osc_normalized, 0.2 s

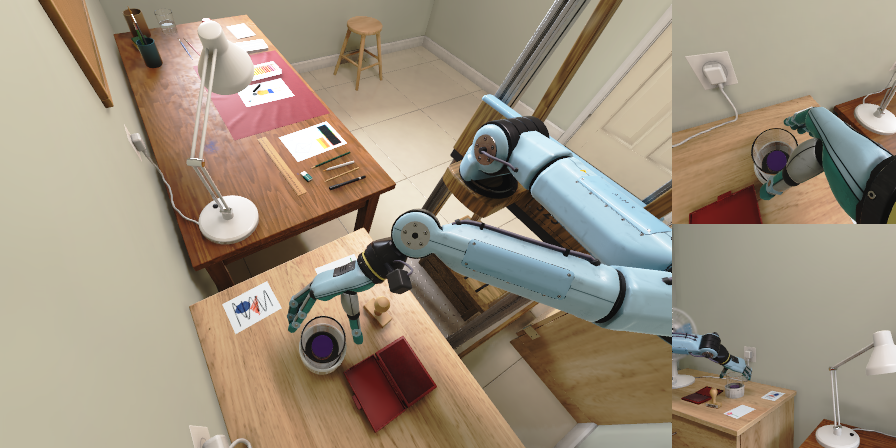R 783 79 953, 37 44 -82, 76 -65 0, 96, tips 15 -12 123, 21 104 125, 4 106 125, -13 105 122, -28 101 104. Camera 875 204 1500, -33 -47 -82, -87 50 7

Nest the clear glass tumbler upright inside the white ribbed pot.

[-0.079, -0.095, 0.186, 0.000, 0.000, 0.000, -1.00, 0.000, 0.000, 0.000, 0.000, 0.000, 0.000, 0.000, 0.000, 0.000, 0.000, 0.013, 0.000, -0.003, 0.008, -0.004]
